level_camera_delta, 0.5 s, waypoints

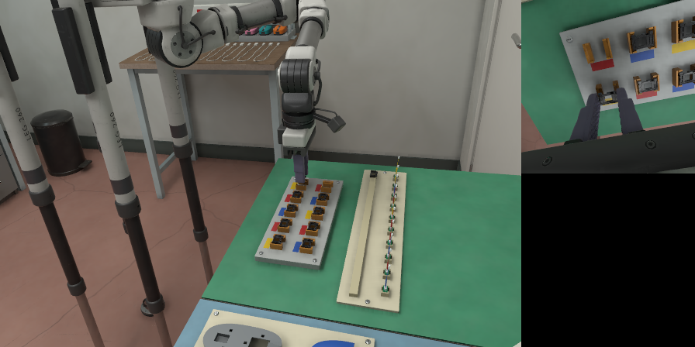R 50 500 859, 0 100 1, -29 1 -96, 23. Base. Camera 1346, -4 50 87, 100 8 0

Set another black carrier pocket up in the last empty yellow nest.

R501511499500500500496 B500500500
